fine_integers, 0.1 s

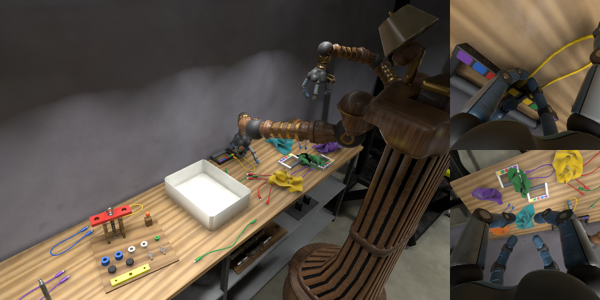R 561 -132 483, 5 -6 -100, 79 61 1, 60, tips 0 -40 179, 40 0 179, 0 39 179, -39 0 179. L 818 181 21, -1 0 -100, -99 -15 1, 163, tips 0 148 155, 10 8 178, 0 -34 132, -13 5 180. Base. Camera -479 1331 1170, 66 -52 -54, -59 -81 5
56118,-13166,48336,13517,27557,-425,5969,0,-3990,17884,3966,20,17859,-15,3939,17865,-3936,30,17886,81785,18073,2080,23810,-20375,-25,16297,0,14838,15450,982,779,17849,6,-3420,13227,-1335,534,17986,0,0,0

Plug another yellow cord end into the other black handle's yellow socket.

56139,-13155,48330,13516,27553,-427,5990,0,-4037,17847,3957,22,17864,-35,3907,17790,-3967,25,17897,81161,17983,2049,23848,-20410,33,16313,0,14845,15444,-417,18,17050,8,-3428,13219,208,-10,17129,15,1,-1
